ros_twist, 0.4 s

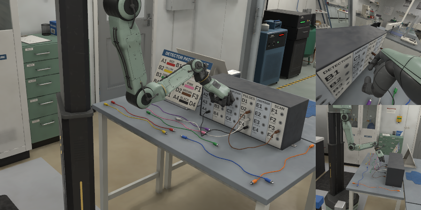R 642 124 144, 30 23 -92, 64 -77 1, 12, tips 21 33 129, 24 77 131, 8 52 85, -13 49 73. Base. Camera -266 -1410 831, 32 87 -37, 94 -32 4

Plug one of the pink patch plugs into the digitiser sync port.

twist: {linear: {x: -0.176, y: 0.208, z: -0.035}, angular: {x: 0.02, y: -0.02, z: 0.61}}
gripper: {position: 0.013}
thumb: {thumb_x: 0.001, thumb_y: 0.006, thumb_z: -0.002}
index: {index_x: 0.000, index_y: 0.000, index_z: 0.000}
middle: {middle_x: 0.000, middle_y: 0.003, middle_z: 0.007}
ring: {ring_x: 0.000, ring_y: -0.002, ring_z: 0.010}
cmd_vel: {linear: {x: 0.000, y: 0.000}, angular: {z: 0.000}}
